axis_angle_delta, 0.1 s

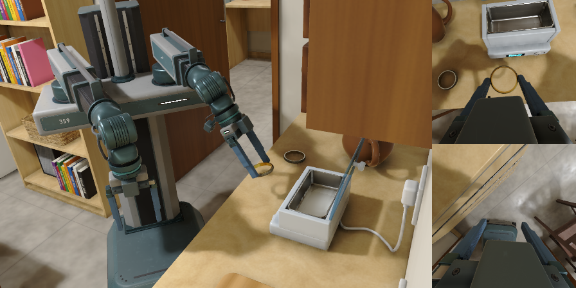R 636 -20 43, 0 0 -100, 0 -100 0, 80. L 575 306 79, 37 38 -85, 71 -70 0, 64. Camera 1373 26 625, -85 18 -49, 25 96 -9

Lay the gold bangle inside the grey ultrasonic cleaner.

left position: 1.2 0.5 2.2; rotation: 0.70 -0.71 0.00 9.1; gripper: 5.4
